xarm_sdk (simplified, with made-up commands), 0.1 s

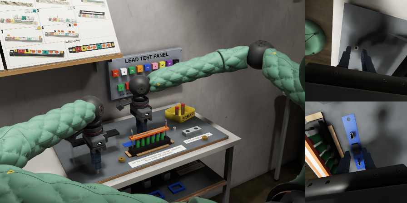R 820 -35 53, 0 0 -100, 98 -18 0, 31. L 747 224 56, 0 0 -100, 98 -18 0, 27. Camera -71 626 656, 72 -58 -39, -64 -77 -3
right.set_servo_cartesian([820.0, -35.3, 53.0, 179.9, -0.2, 79.4])
right.set_gripper_position(243)
left.set_servo_cartesian([746.7, 223.9, 56.3, -179.9, -0.2, 79.7])
left.set_gripper_position(212)

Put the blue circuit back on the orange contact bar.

right.set_servo_cartesian([820.0, -34.8, 46.6, 179.9, -0.3, 79.4])
left.set_servo_cartesian([746.8, 223.8, 56.1, -179.9, -0.2, 79.7])
